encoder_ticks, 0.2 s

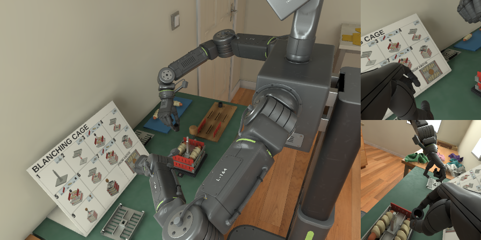R joints 84 26 -103 83 131 -59 -42, 447 0 184, -42 0 -91, 0 100 0, 10, tips 13 23 105, 13 54 106, 5 37 56, -8 35 50, -18 34 45. L joints 29 71 -59 123 33 -32 63, 448 203 132, 7 -36 -93, -97 17 -14, 19, tips 14 -18 91, 14 -61 92, 5 -37 62, -8 -34 55, -18 -33 50. Torso joints 849. Base. Camera 15 759 855, 38 -71 -59, -90 -44 -5
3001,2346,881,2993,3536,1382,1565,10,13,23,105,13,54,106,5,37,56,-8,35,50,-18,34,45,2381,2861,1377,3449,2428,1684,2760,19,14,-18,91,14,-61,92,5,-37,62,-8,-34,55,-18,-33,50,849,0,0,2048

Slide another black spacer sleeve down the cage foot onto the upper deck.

3007,2383,854,3106,3490,1449,1625,0,14,30,103,14,48,104,5,37,56,-8,35,50,-18,34,45,2380,2861,1377,3450,2426,1683,2761,19,14,-18,91,14,-61,92,5,-37,62,-8,-34,55,-18,-33,49,849,0,0,2048
